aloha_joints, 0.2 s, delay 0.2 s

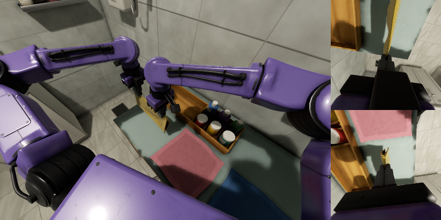R joints 124 -9 75 84 -26 -91 44, 371 148 982, 0 0 -100, -91 42 0, 5. L joints 147 64 40 115 -37 -102 -43, 441 303 982, 0 0 -100, -91 42 0, 5. Torso joints 684. Base. Head 22 54. Camera 118 28 1391, 54 22 -81, 38 -93 0
[2.574, 1.114, 0.700, 2.015, -0.639, -1.780, -0.744, 0.05, 2.173, -0.149, 1.300, 1.464, -0.449, -1.587, 0.775, 0.05, 0.684, 0.000, 0.000, 0.000, 0.386, 0.942]

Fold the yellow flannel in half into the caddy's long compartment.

[2.558, 1.093, 0.714, 1.996, -0.643, -1.757, -0.756, 0.02, 2.174, -0.143, 1.293, 1.459, -0.455, -1.592, 0.766, 0.02, 0.684, 0.000, 0.000, 0.000, 0.385, 0.942]
